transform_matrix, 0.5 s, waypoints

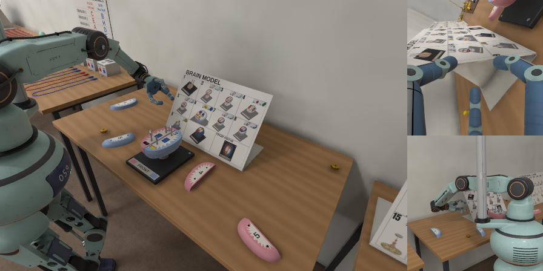R 421 400 134, 58 -79 -21, -12 17 -98, 56, tips 0 -36 146, 31 18 147, -31 18 147. Base. Camera 437 -564 598, 14 80 -58, 99 -14 4
matrix: -0.806 -0.121 0.579 0.421 -0.592 0.175 -0.787 0.400 -0.006 -0.977 -0.213 0.134; gripper: 0.056; thumb: 0.000 -0.036 0.146; index: 0.031 0.018 0.147; middle: -0.031 0.018 0.147
base: 0.000 0.000 0.000

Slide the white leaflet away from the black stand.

matrix: -0.806 -0.121 0.579 0.469 -0.591 0.177 -0.787 0.349 -0.007 -0.977 -0.214 0.134
